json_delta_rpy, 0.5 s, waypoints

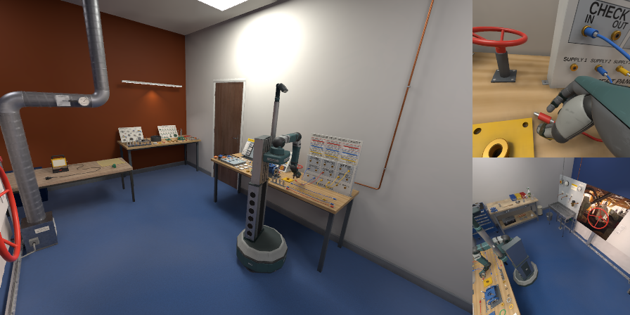R 158 523 835, -35 37 -86, 75 66 -2, 14, tips 15 26 124, 15 68 126, 7 44 74. Base. Camera 608 -1786 1711, -47 84 -28, 86 50 5

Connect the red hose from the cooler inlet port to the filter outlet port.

{"arm": {"position": {"x": 15.4, "y": 15.7, "z": -36.3}, "rotation": {"roll": 0.6, "pitch": 0.1, "yaw": -1.6}, "thumb": {"thumb_x": 0.0, "thumb_y": -0.4, "thumb_z": -0.1}, "index": {"index_x": -0.3, "index_y": 0.0, "index_z": -0.4}, "middle": {"middle_x": -0.1, "middle_y": 0.1, "middle_z": -0.1}}}
